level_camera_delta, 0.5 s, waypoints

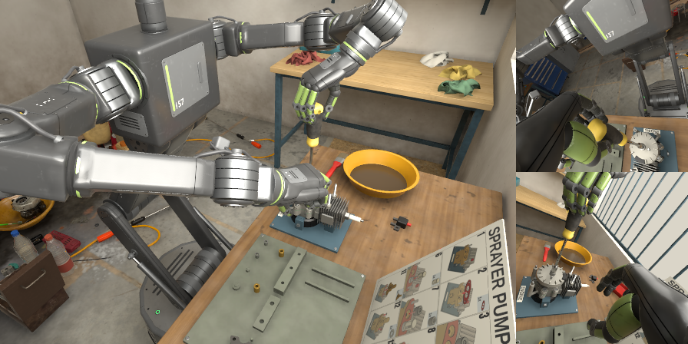R 77 433 480, 18 94 30, 84 -31 45, 46, tips 15 16 124, 23 77 125, 6 77 125, -10 40 66, -22 39 59. L 121 335 656, -1 100 -2, 99 2 11, 25, tips 15 -29 123, 22 -69 125, 3 -68 125, -13 -63 121, -28 -65 109. Base. Camera 1476, -1 60 80, 100 2 0

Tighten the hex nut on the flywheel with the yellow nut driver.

R500500501500500500501i501500501r500500499l500500500 L501500500500514499486t501475491i499517495m501512496r500500500l500499500 B500500500
